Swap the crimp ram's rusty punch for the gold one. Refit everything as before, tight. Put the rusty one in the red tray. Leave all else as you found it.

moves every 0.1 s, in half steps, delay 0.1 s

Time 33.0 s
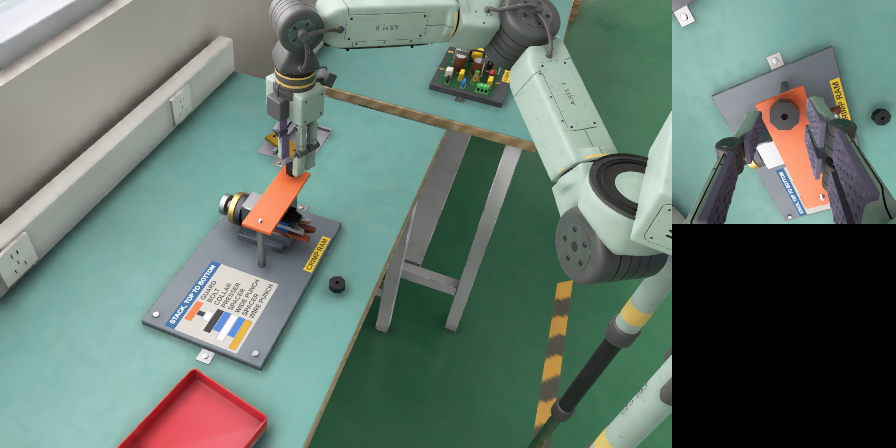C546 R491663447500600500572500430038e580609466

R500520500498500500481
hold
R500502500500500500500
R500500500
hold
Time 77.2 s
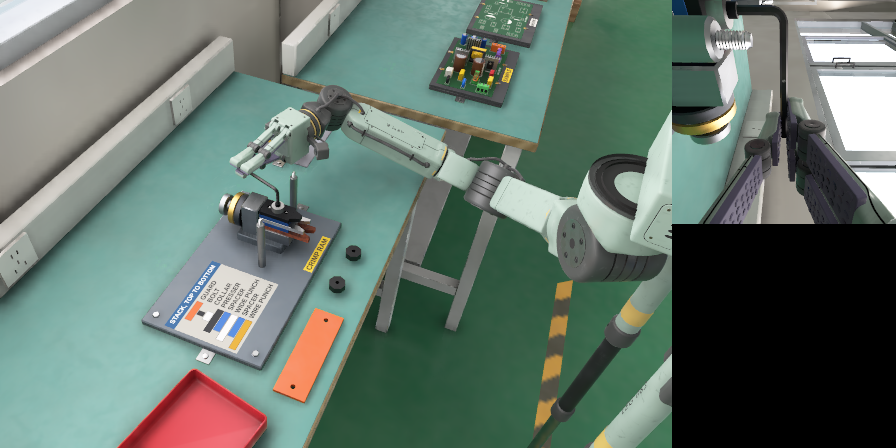C546 R470668446437500422500400500004e590690463

R504480504
R503476506502504498500
R508472517505506493500e516468520
R516468536511510489500
R531468567522520478500
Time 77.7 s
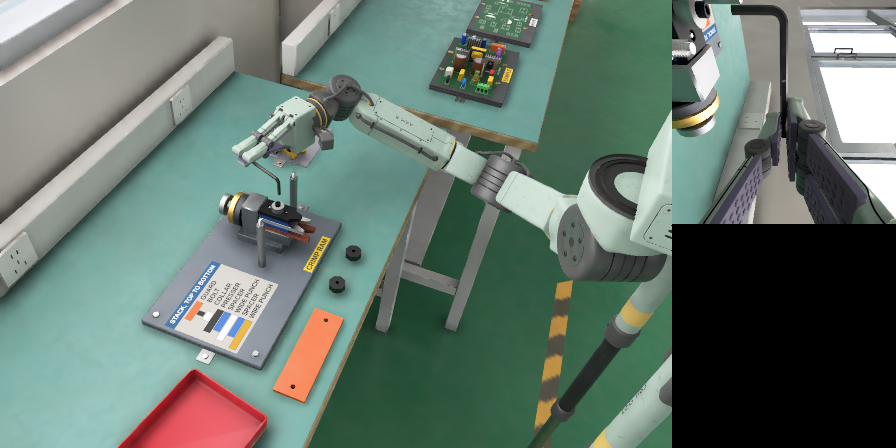C546 R472661450432505426496400496004e595685467

R542470592529530467500
R552480609534544458500
R555494613531554454500
R552514607525564451500e594362518
R547526599519572452500e587348505
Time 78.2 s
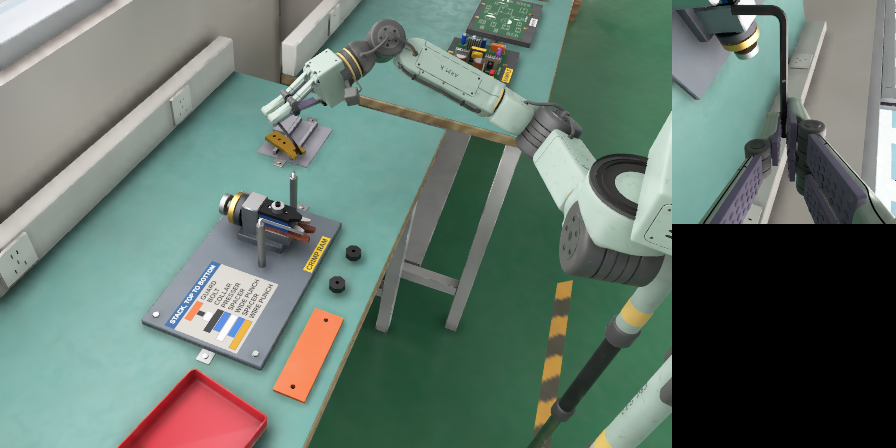C546 R484658476420547463456412482004e616657475

R544534588513580452500e564344493
R538538576505582457500e529346485
R534544569497586458500e496352480
R531542561492584463500e462374480
R530540557488588465500e438410487
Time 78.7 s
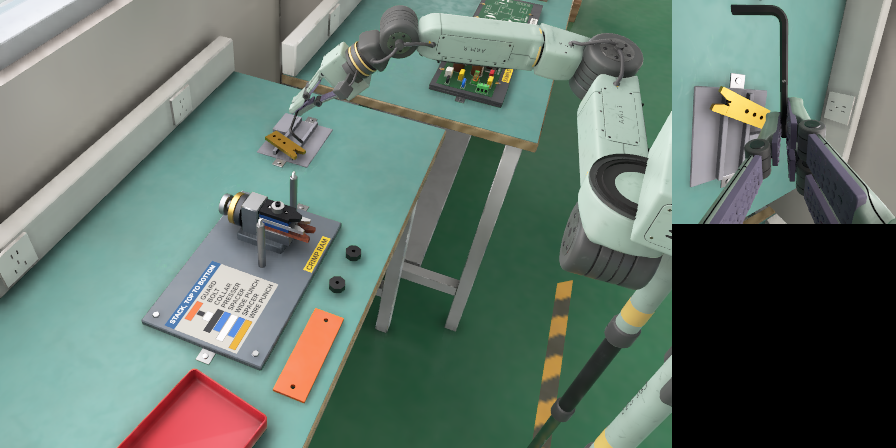C546 R494668496438577518427436524004e622620472

R530540553484590467500e425456498
R528542549479590472500e416480503
R525542544473590477500
R522540540470590481500
R522536534468588483500
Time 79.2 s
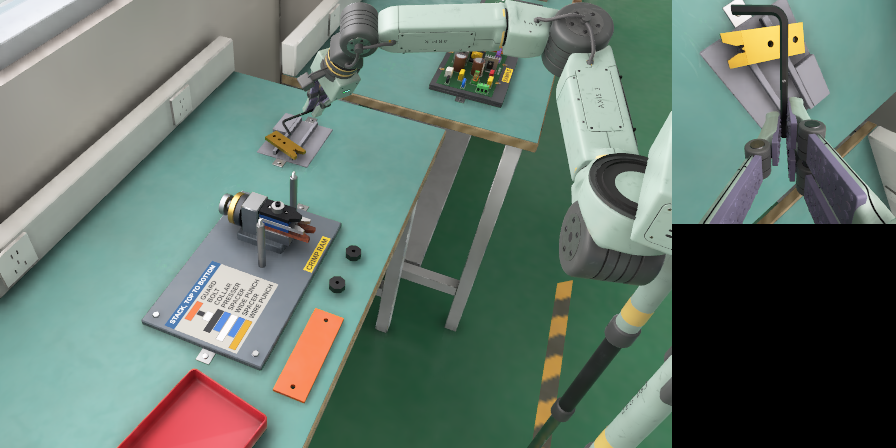C546 R502678508481592533458461582004e602614472

R519536530465586490500
R517534526465582494500
R515534525464578500500
R512534521466570504500
R510538515474552505500
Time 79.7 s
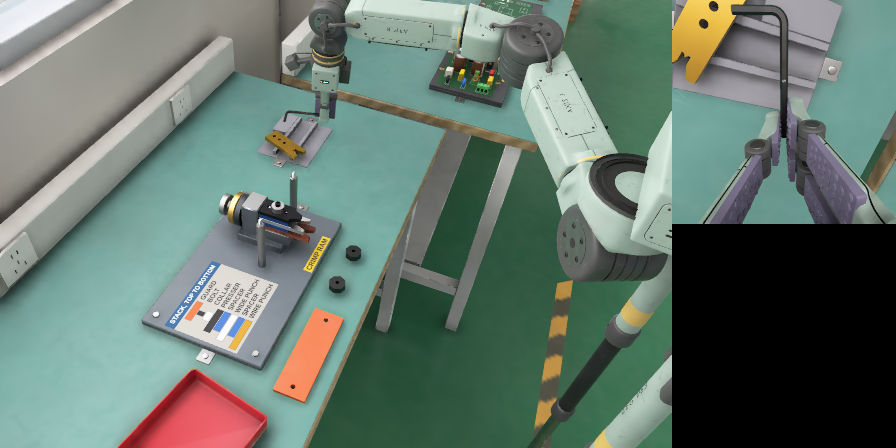C546 R506686515501600508523492597004e588622473

R505542508484532504500
R502540504494514501500
R500534500498504500500
R500524500
R500512500
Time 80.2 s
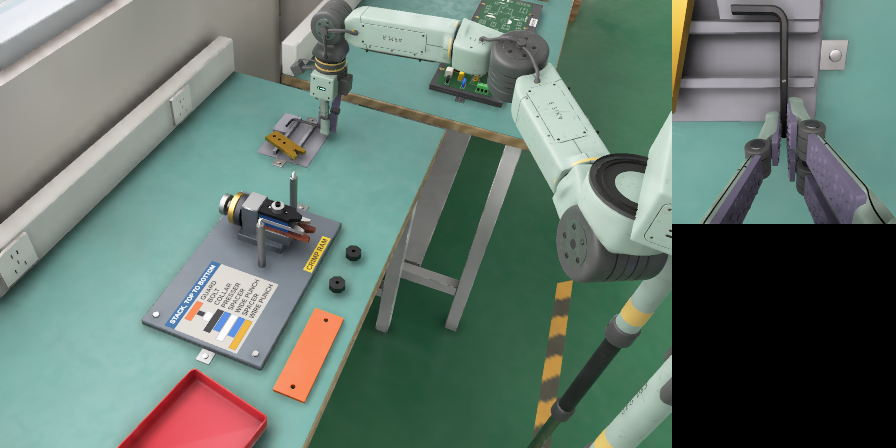C546 R507695516500600500538500593004e586628474

R500504500
R500504500500500500512
hold
hold
hold
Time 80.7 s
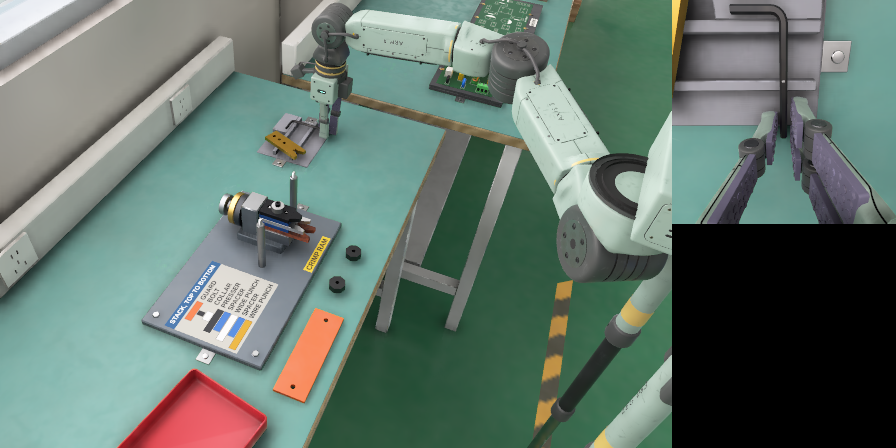C546 R507696516500600500538500593018e586629474

hold
hold
R500490500
R500480498
R500462496500502500500
R497450490500506500500
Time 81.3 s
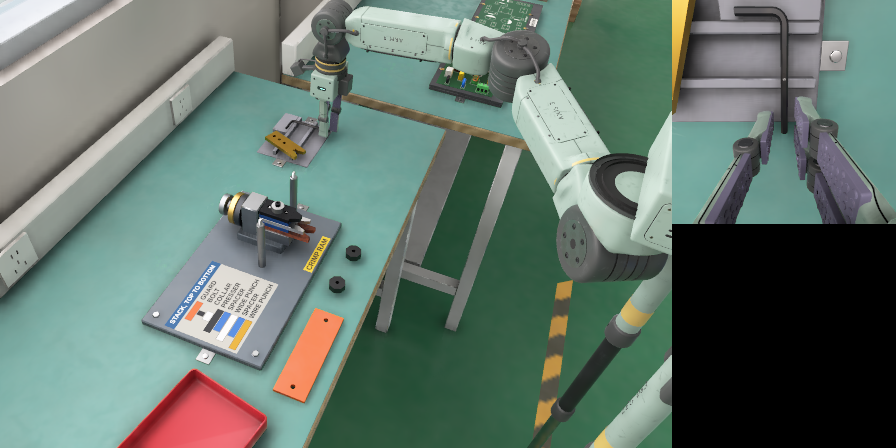C546 R507693516500600500538500592018e587627474

R491442469500524500500
R483444439500542500504
R476446410500562500500
R472450392498576500500
R469452385498582500500e496460486
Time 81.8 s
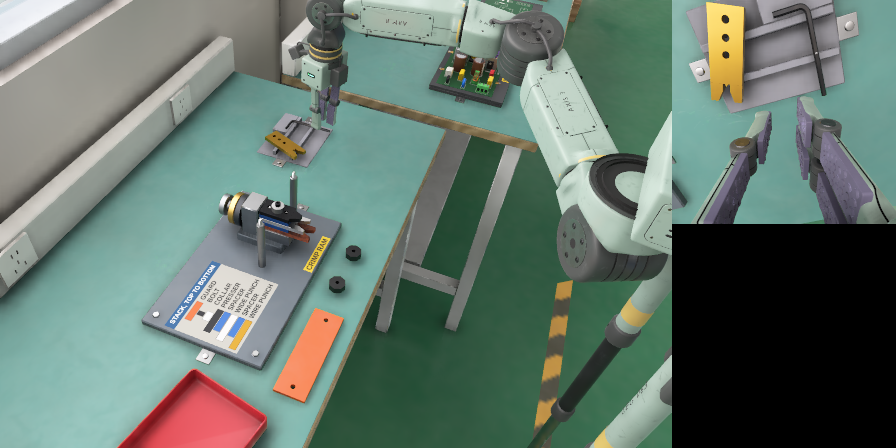C546 R502678499500600501572500569022e588616471

R467452383498584500500e491484493
R467450381498584500500e485492494
R469452381498584498500e477494492
R469454379498586500500e468486487
R466462377498586500500e462494488
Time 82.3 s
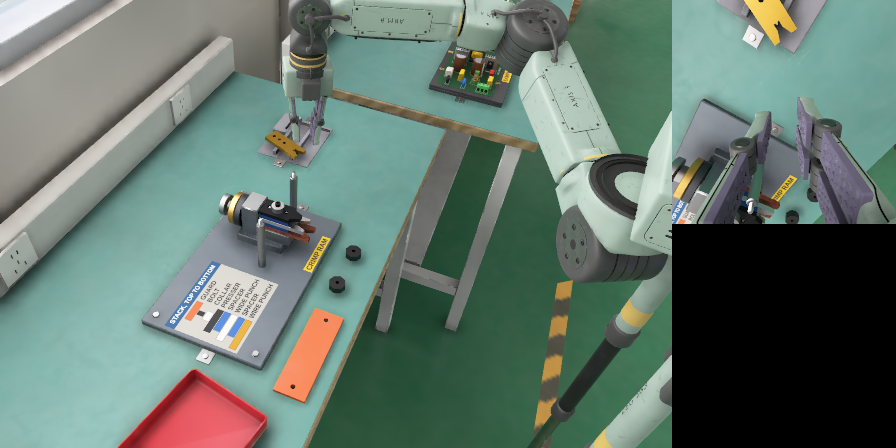C546 R494666469500600501600500503022e584611468

R466476375498588500500e456492485
R466490373498588500500e448502486
R466502377498586500500e446500482
R470510393498578500500e449492477
R479516418498562500500e459488478
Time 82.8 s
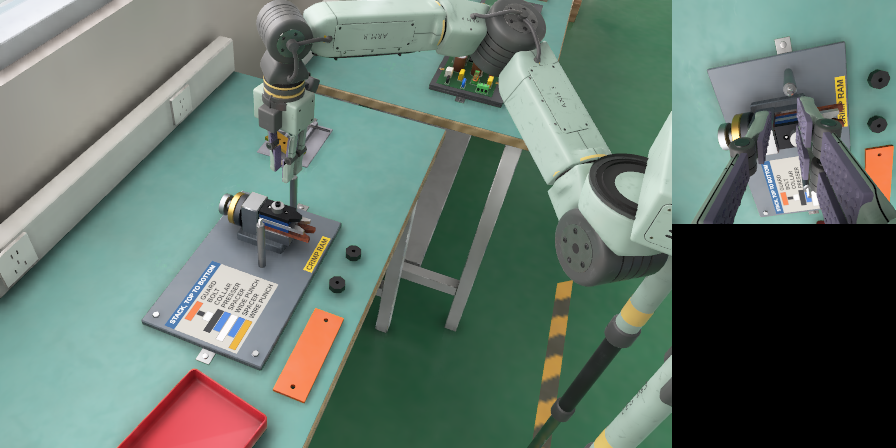C546 R486664438500600500575500434022e572610464

R488516449498540500500
R494510479498520500500
R497504494
hold
R500500500500500500500
hold
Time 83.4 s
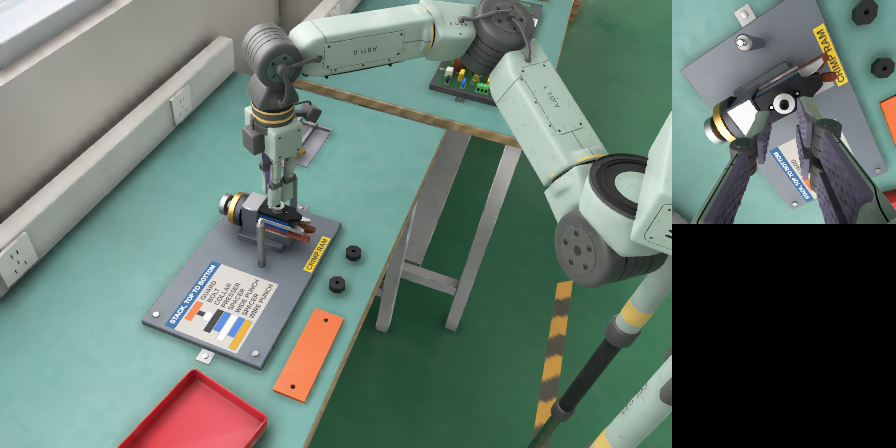C546 R484666431500600500562500421022e569609462

hold
R500506500
R500514500
R500524500
R500528500
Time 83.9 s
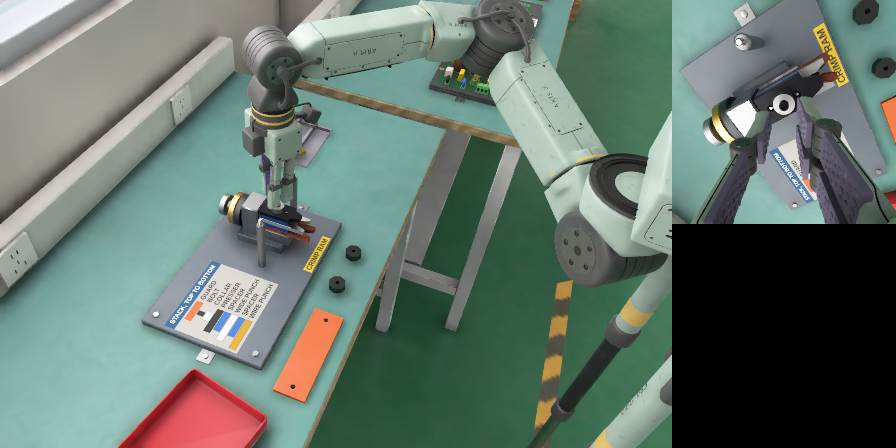C546 R484668431500600500562500421022e569610462

R500524500
R500514500500500500485
R500506500
hold
hold
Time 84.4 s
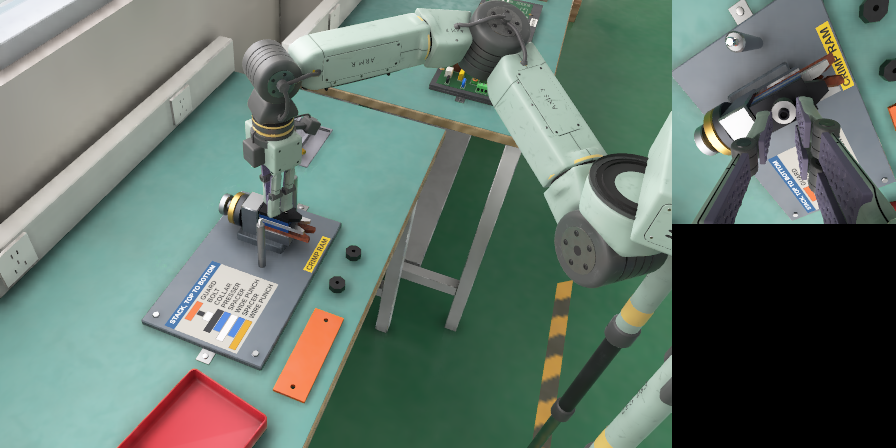C546 R484672431500600500562500421014e568611463

hold
hold
hold
hold
R500500500500492500500
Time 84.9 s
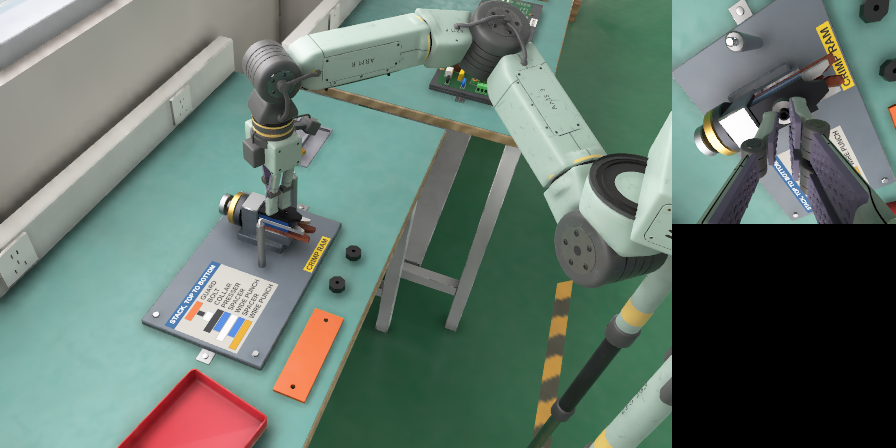C546 R484672431500600500562500421009e568611463

R502500500500450500500
R506500497500406500500
R506500497500380500500
R508500499500374500500
R506500499500376500500
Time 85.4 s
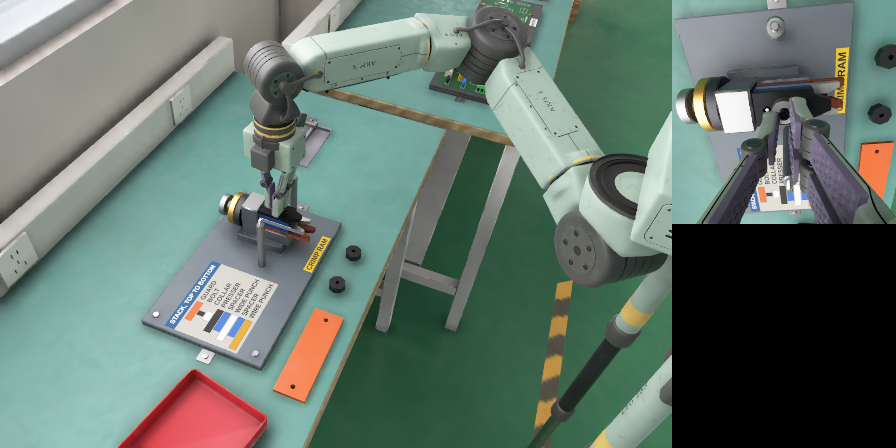C546 R485672430500600500597500475009e568616465

R506500501500374500500e501534512
R506500503500374500500
R505500506500376500500
R505500506500374500500
R503500506500374500500
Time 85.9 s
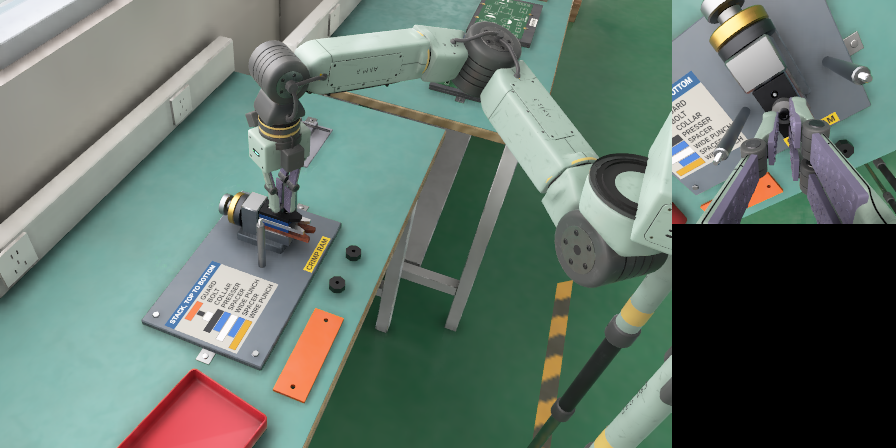C546 R487672431500600500566500575009e569623467

R501500508500372500500
R499500508500374500500
R499500506500372500500e502496500
R497500506500374502500
R495500507500374502500
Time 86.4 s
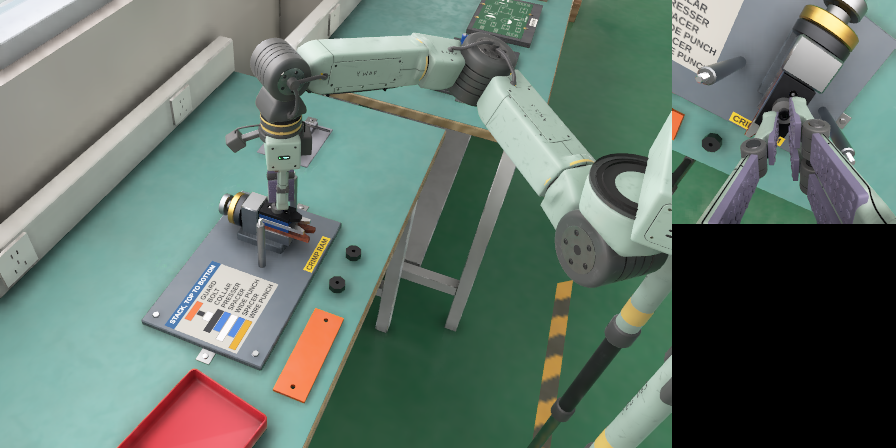C546 R487672433501600500462500593008e569626468

R494500505500374500500e496510500
R494500503502374500500e498488496
R492500501502374500500
R492500501500376500500
R492500499500374500500e492512499
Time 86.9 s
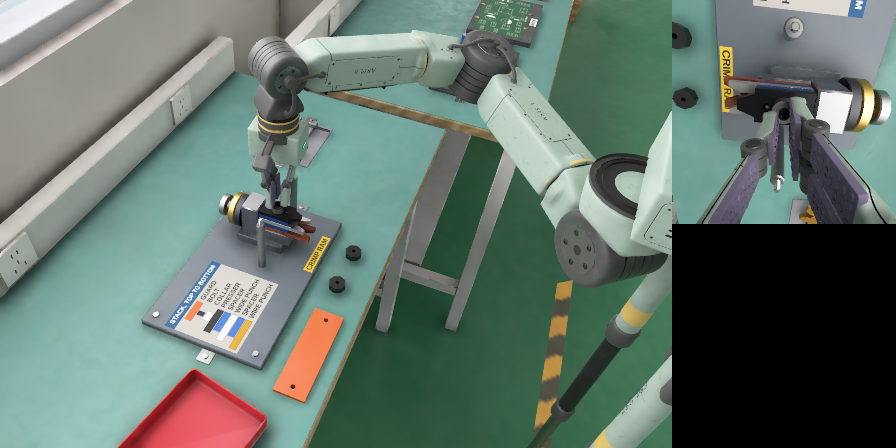C546 R485672434500600501400500507008e567627467

R494500497500374500500e498488496
R493500495500374500500
R495500494500376500500
R497500494500374500500
R497500494500374500500
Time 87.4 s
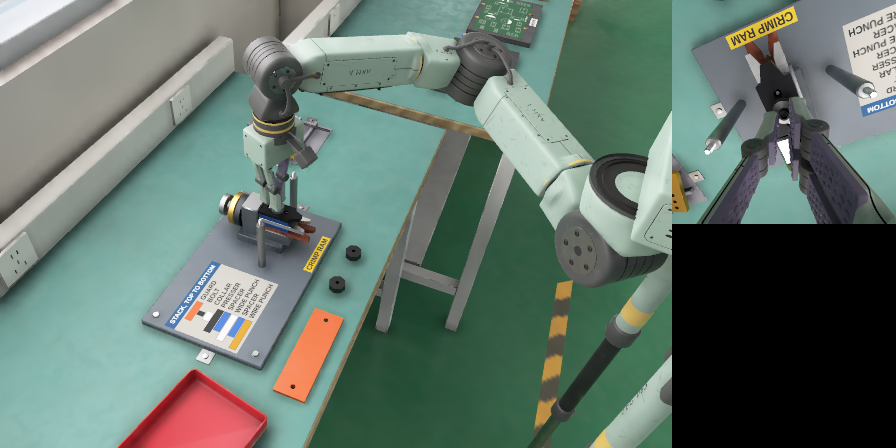C546 R484672433500600500449501414008e566628467

R499500494500384500500
R500500496500424500500
hold
hold
hold
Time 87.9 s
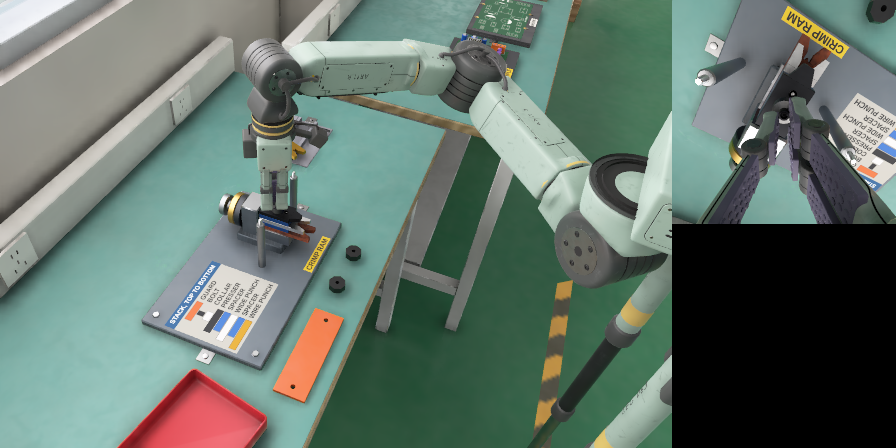C546 R484672432500600501514501401008e565630467

R500500500500502500509
R500500502500512500500
R500500502500552500500
R500500504498592500500
R503500506498616500500
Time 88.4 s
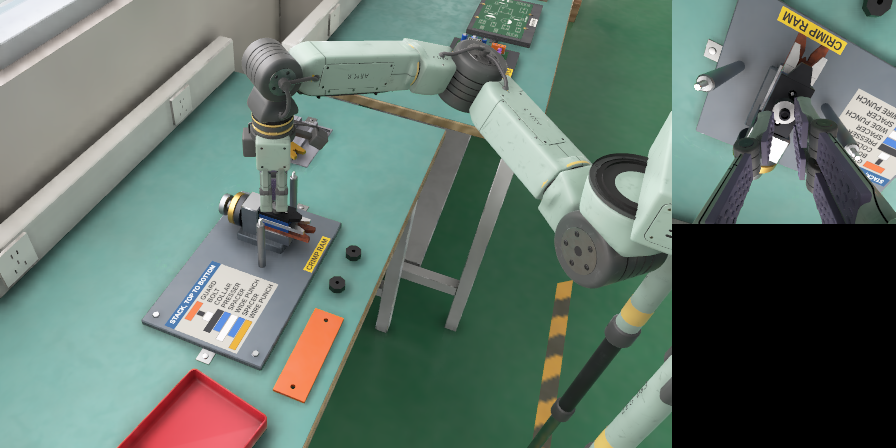C546 R484672432500600500490500401017e565628467

R503500508500620500500
R505500506500622500500
R504500504500622500500
R506500503500622500500
R506500501500620500500
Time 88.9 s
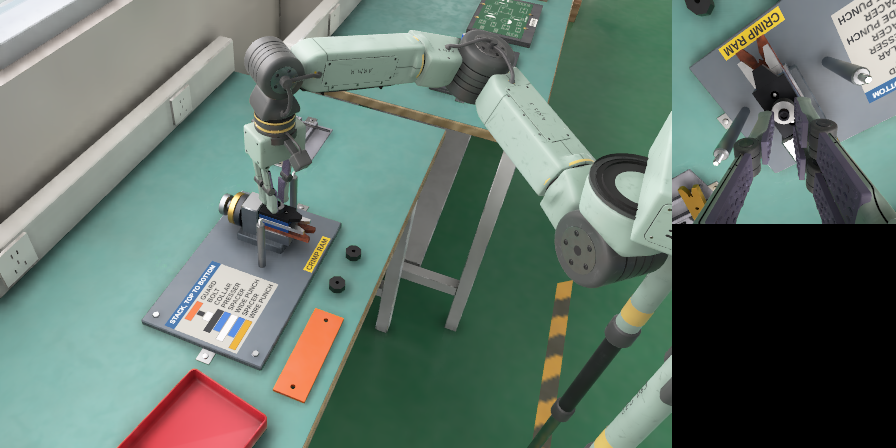C546 R484672434500600500413500450017e567625467

R508500501500618500500
R506500499498620500500
R506500497498620500500
R506500497500622500500
R506500495500620500500
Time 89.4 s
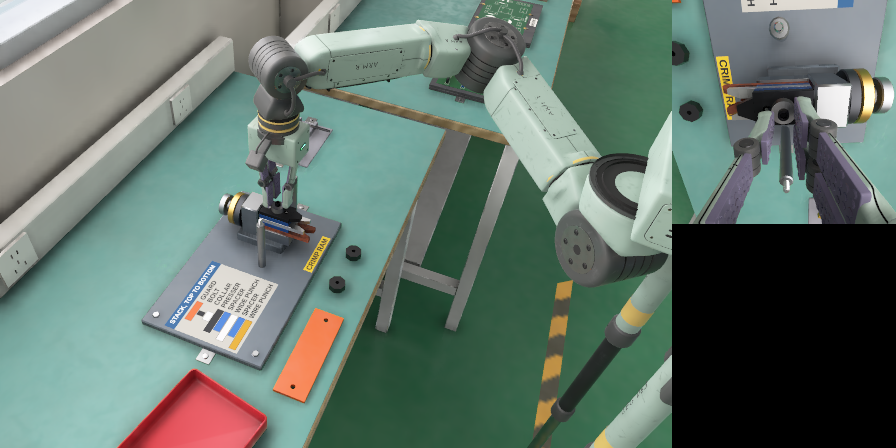C546 R486672433500600500420500560017e570617466

R503500494500620500500
R501500494500620500500e502494498
R499500492500620500500
R499502492500620500500e498502500
R499498494500618500500e496504500
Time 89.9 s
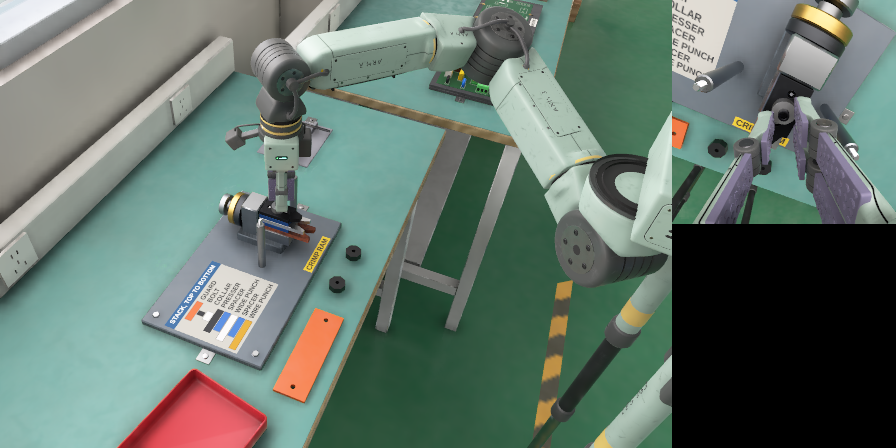C546 R487672432500600500513500599017e571614465

R497500494500622500500
R495500494500622500500e496498496
R493500495500622500500e494502499
R496500498500614500490
R496500500500578500500
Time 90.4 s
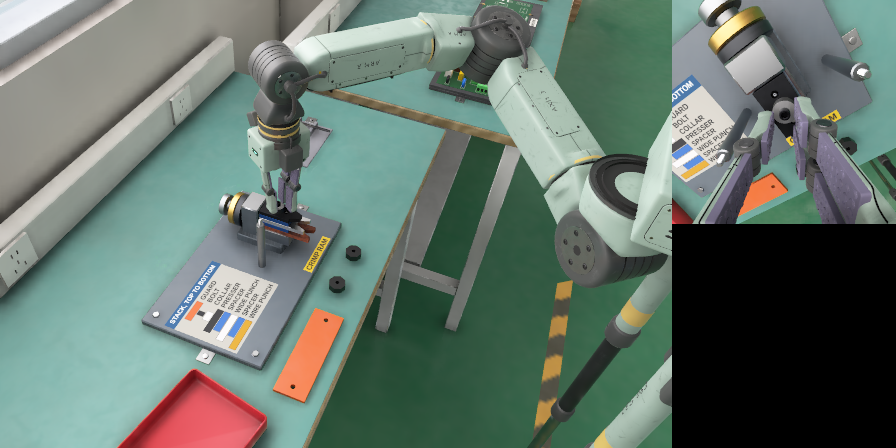C546 R486672430500600500593500537017e569613464

hold
R502500500500464500500
R504500502500410500500
R506500503500380500500
R505500506500374500497
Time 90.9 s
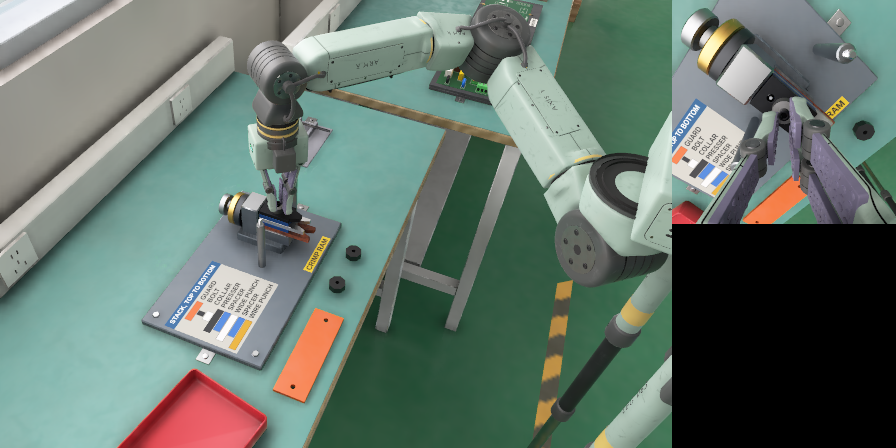C546 R486672431500600500586500551009e570615465

R503500506500374500500e499538512
R503500506500376500500
R501500508500376500500
R499500508500374500500
R497500506500374500500
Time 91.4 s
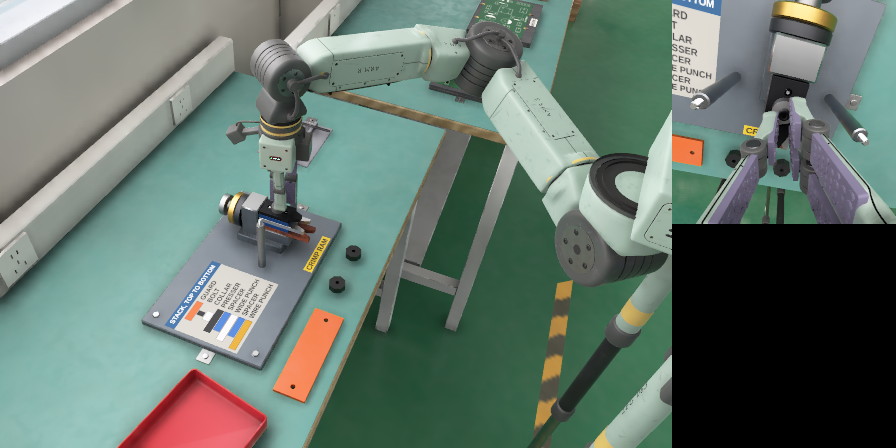C546 R487672432500600500494500600009e569623467

R497500506500372500500
R494500505500376500500
R494500505500376500500e498498498
R492500503500374500500
R492500501500374500500
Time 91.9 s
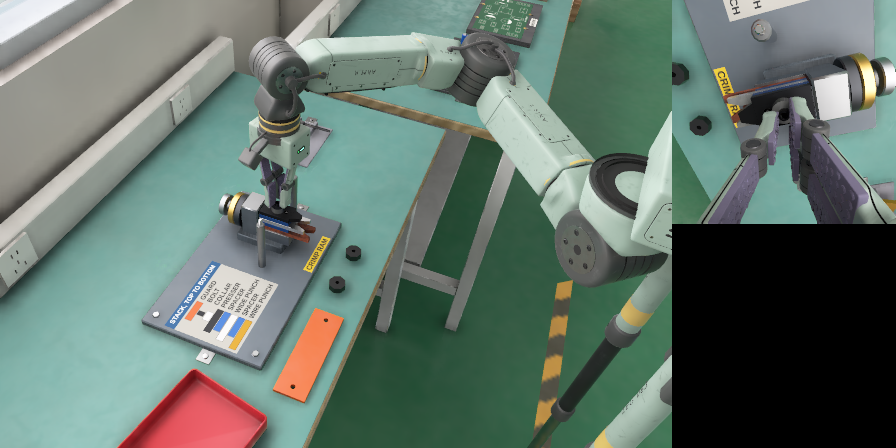C546 R486672434500600500408500538009e568626467

R492500499500374500500
R494500499500372500500e498488496
R494500497500374500500
R495500494500374500500
R495500494500374500500
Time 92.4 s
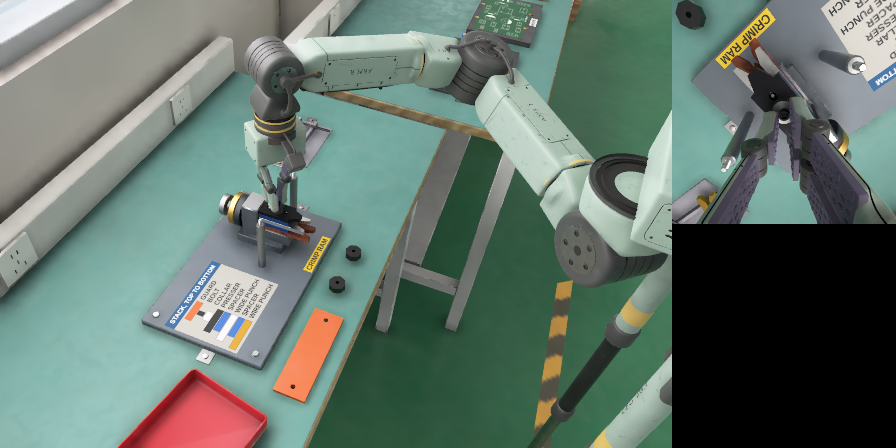C546 R484672433500600500425501434009e566627467

R497500494500376500500
R499500492500374500500
R499500494500384500500
R500500496500422500500
R500500498500468500500
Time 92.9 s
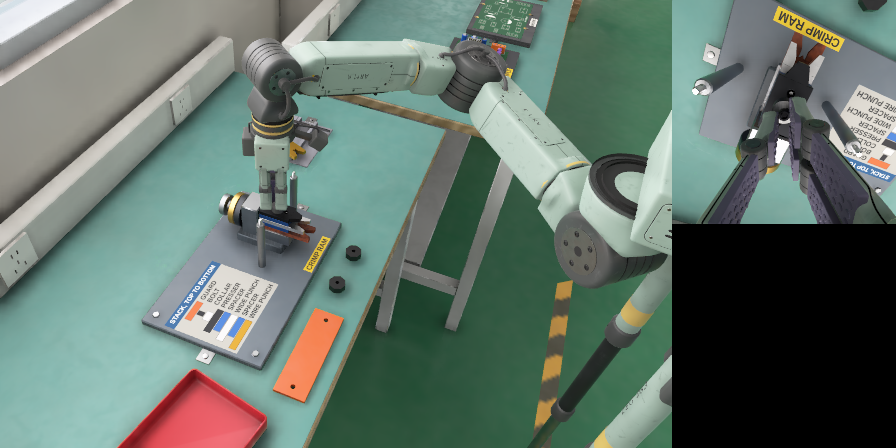C546 R484672432500600500520500402009e565631467

hold
hold
R500500500500504500509
R500500502500514500500
R500500504500552500500
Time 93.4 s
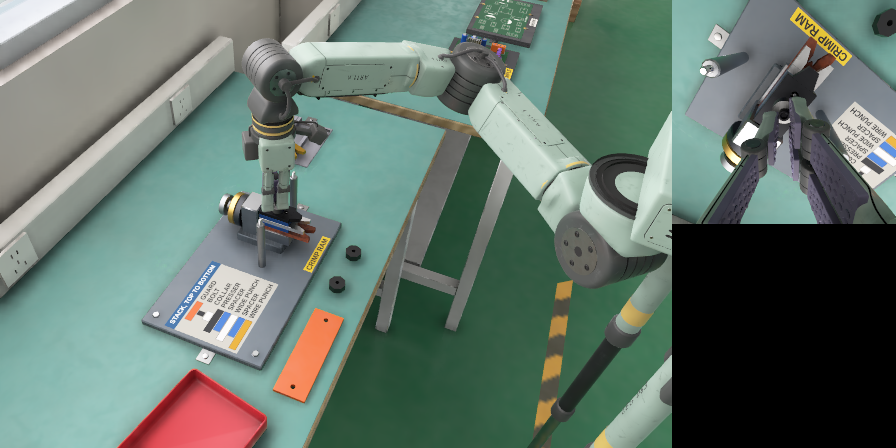C546 R484672432500600500524500403010e565631467

R501500506498594500500
R501500506498618500500
R503500506500624500500
R505500506500626500500
R505500506500624500500
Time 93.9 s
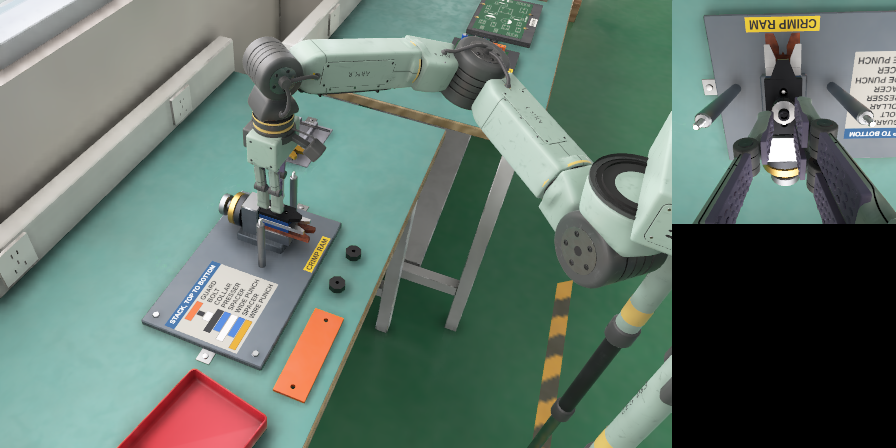C546 R484672433500600500442500419018e566627467

R505500506500624500500
R506500503500624500500
R506500499498624500500
R508500499498624500500
R506500497500626500500
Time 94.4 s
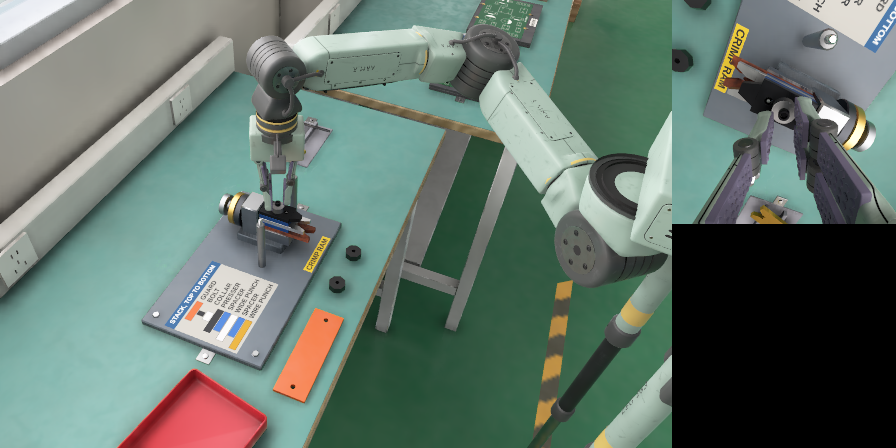C546 R485672434500600500400500503018e568622467

R506500497500622500500
R506500495500622500500
R506500495500624500500
R501500494500622500500e504484496
R501500492500622500500e500494498
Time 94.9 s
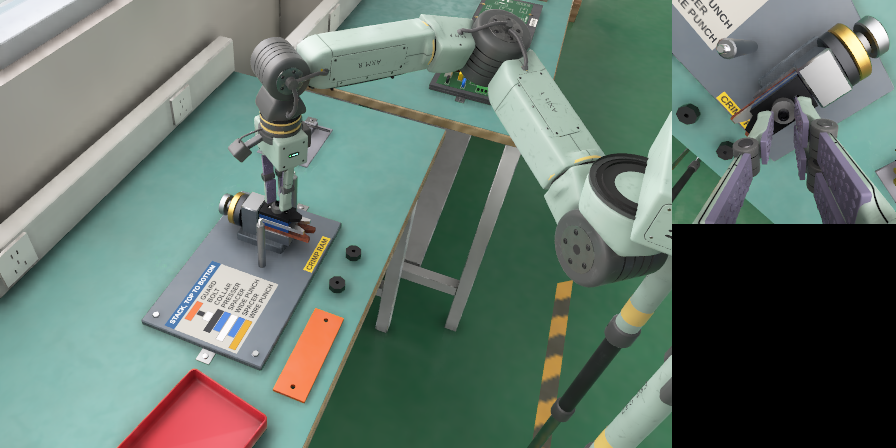C546 R487672433500600500457500590018e571615465

R499500492500622500500e500492496
R497500492500624500500e496502498
R497500494500624500500e498498498
R495500494500624500500e496504500
R496500496500624500500e496502498
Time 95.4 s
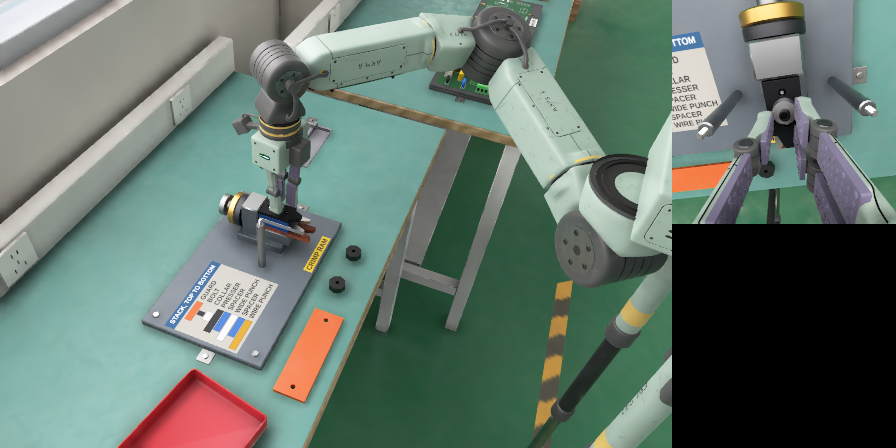C546 R486672431500600500568500573018e570614464

R494500497500618500489
R496500500500580500500
hold
R502500502500464500500
R504500502500410500500
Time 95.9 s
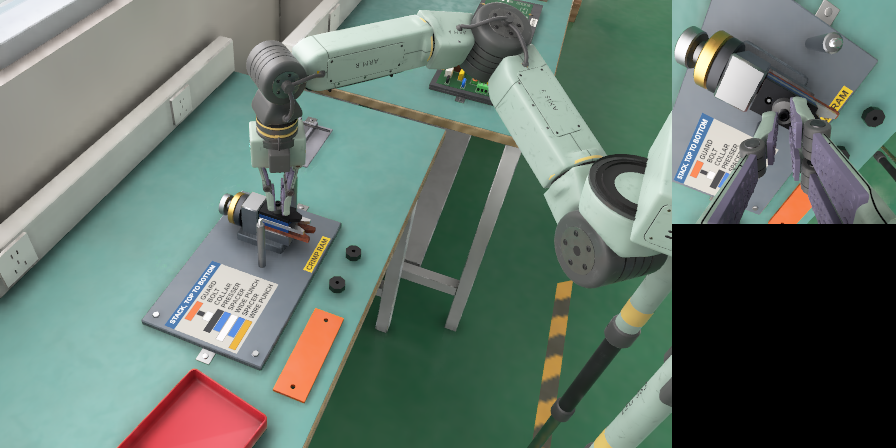C546 R485672431500600500599500515008e569613464

R506500503500378500500
R505500506500376500500
R505500506500372500500
R503500506500376500500
R501500506500374500500
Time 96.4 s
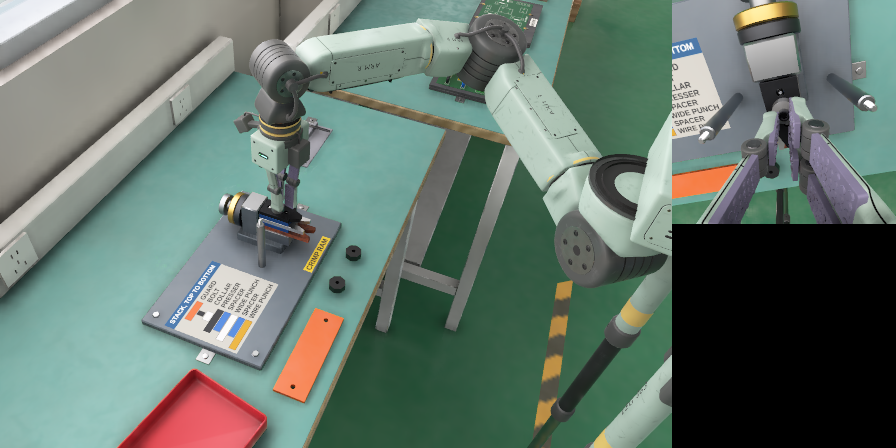C546 R487672432500600500536500593008e570620466

R499500506500374500500
R497500506500372500500
R497500506500376500500
R494500505500376500500
R494500505500374500500e498502500
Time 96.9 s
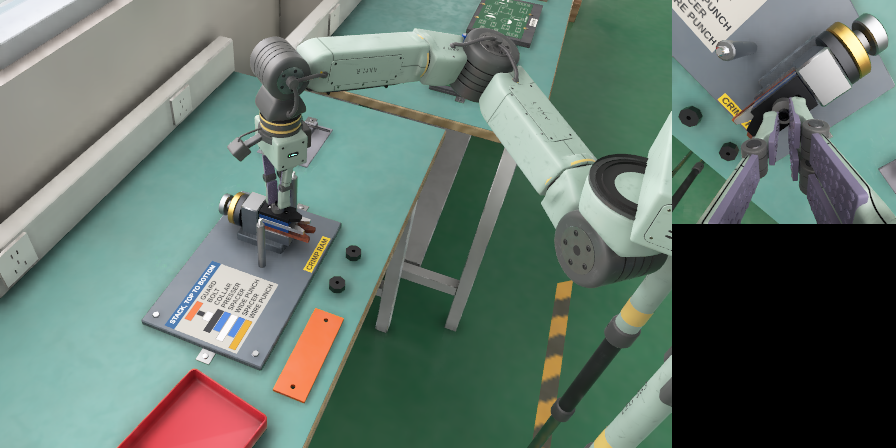C546 R486672433500600500433500574008e568626467

R494500503500374500500
R492500501500374500500
R492500501500374500500
R494502499500374500500e498490496
R494502497500372500500
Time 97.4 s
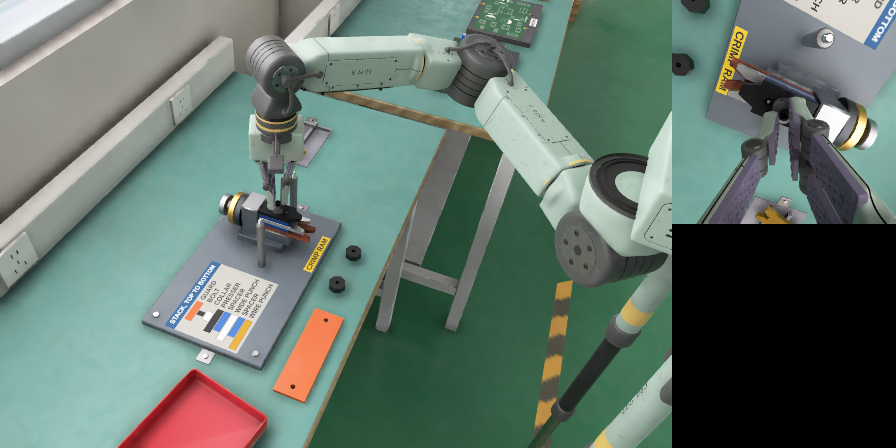C546 R485672434500600500404501472008e567627467

R496502496500376500500
R495502494500378500500
R497502494500374500500
R497502494500372500500
R499502494500380500500
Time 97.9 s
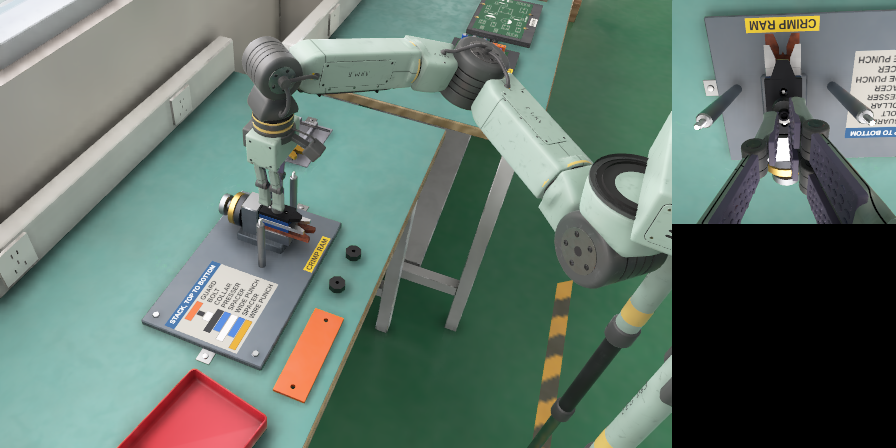C546 R484672432500600500481500402008e565630467

R500502496500426500500
R500502498500470500500
hold
hold
R500502500500504500509
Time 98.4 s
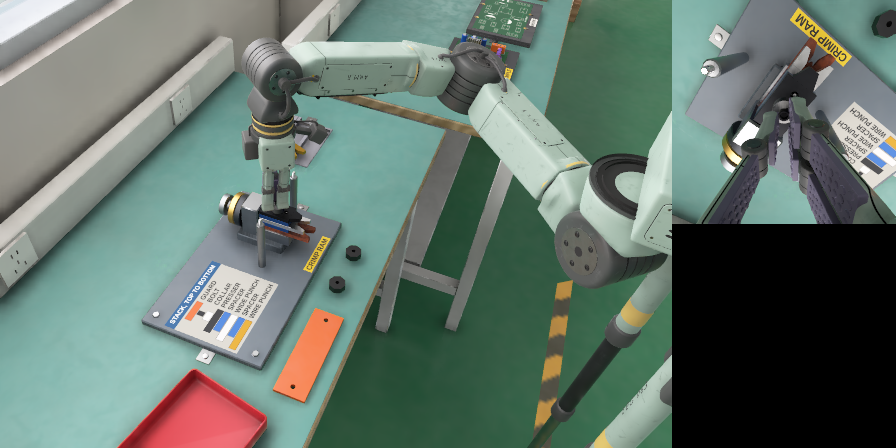C546 R484672432500600500526500403008e564631467

R500502502500514500500
R500502504500552500500
R501500506498594500500
R501498506498618500500
R501500506500624500500
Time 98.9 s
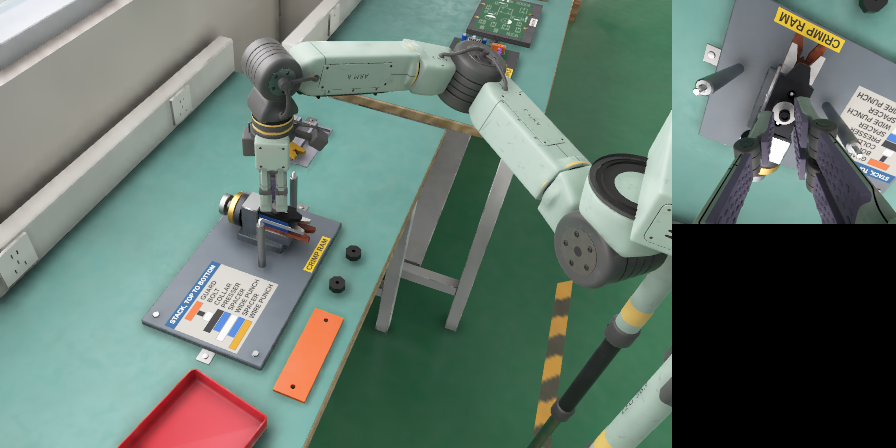C546 R484672432500600500481500402017e565629467

R503500506500624500500
R504500504500624500500
R506500503500622500500
R508500503500624500500
R506500501500622500500
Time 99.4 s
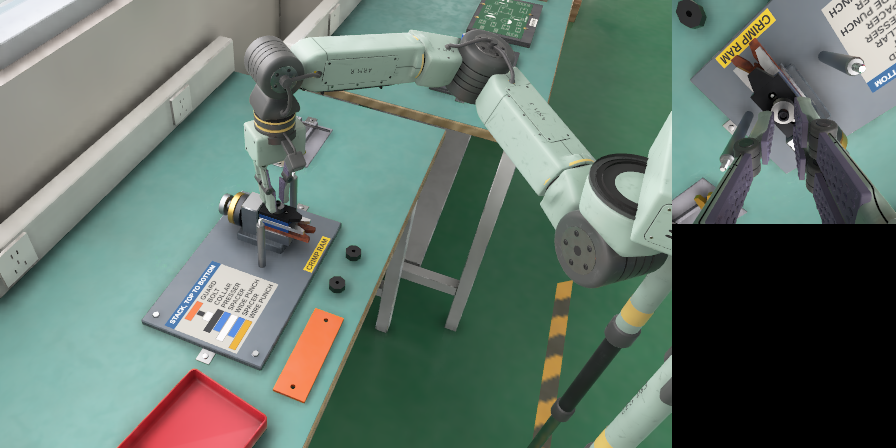C546 R485672434500600500404500472017e568623467

R506500499500622500500
R506500497500624500500
R506500497500622500500
R506500495500624500500
R505500493500624500500
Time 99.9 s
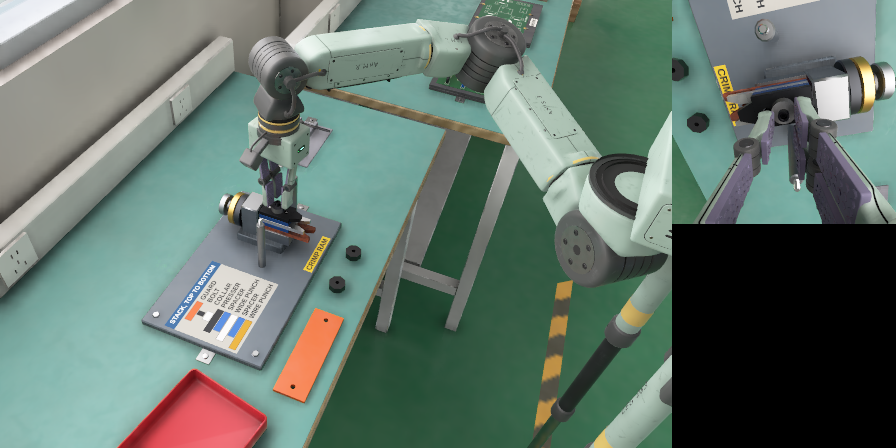C546 R486672433501600500430500571017e570617466

R503500494500624502500e504484496
R501500494500624502500e500494498
R499500494498626500500
R497500492498622500500e496500498
R497500494500624500500e496500498
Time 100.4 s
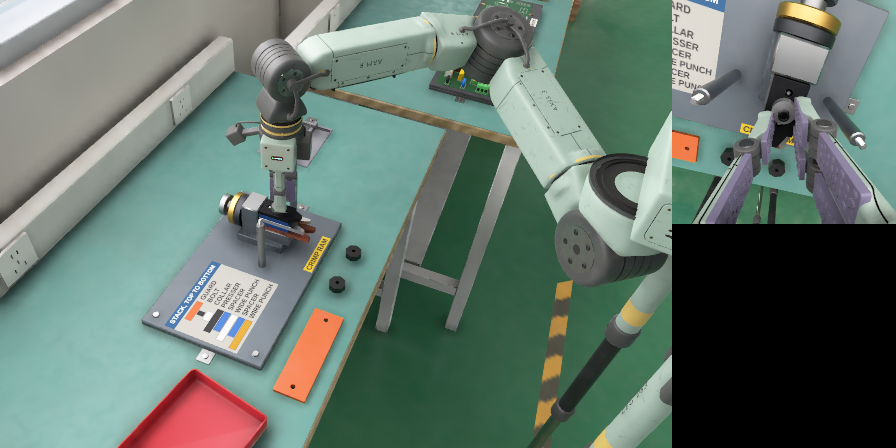C546 R487672432500600500520500598017e571613465

R495500494500624500500e492506499
R494500497500626500500e492502497
R494500497500616500490
R496500498500582500500
R500498500500534500500
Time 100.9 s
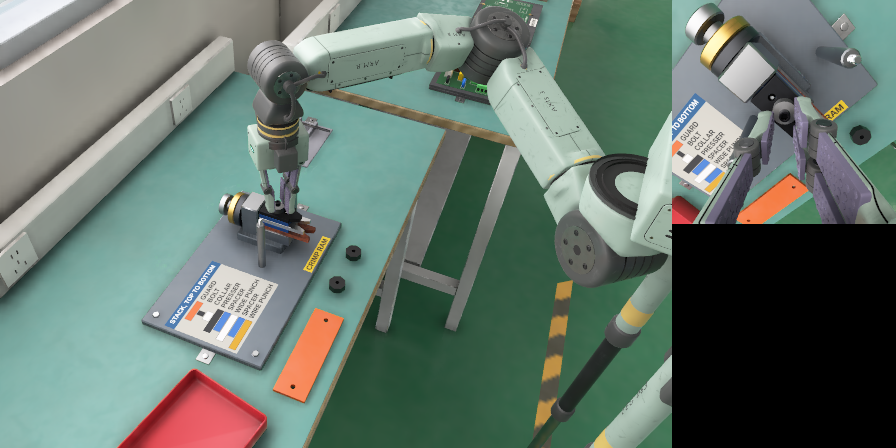C546 R485672431500600500598500521015e569612464

R502500502500466500500
R504500504500408500500
R504500504500380500500
R505500506500374500497
R503500506500376500500
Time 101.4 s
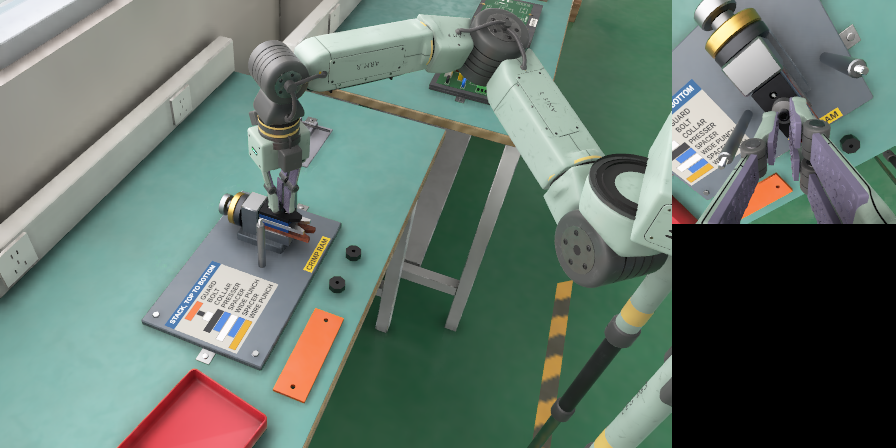C546 R486672431500600500572500569009e570617466

R503500508500374500500e501536512
R501500508500374500500
R499500508500376500500
R497500506500374500500
R495498507500374500500
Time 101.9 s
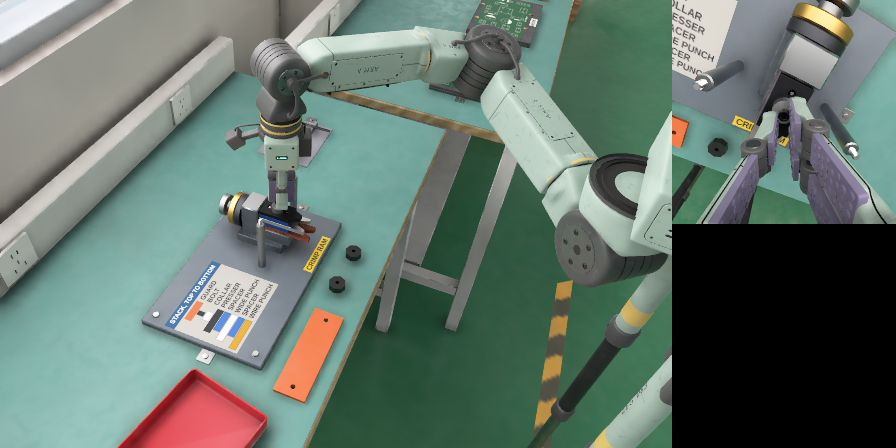C546 R487672433501600500471500596009e569625467

R494500505500374502500
R494500505500374502500e498496498
R492500503500374500500
R492498501500374500500
R492498499500374500500e492512499
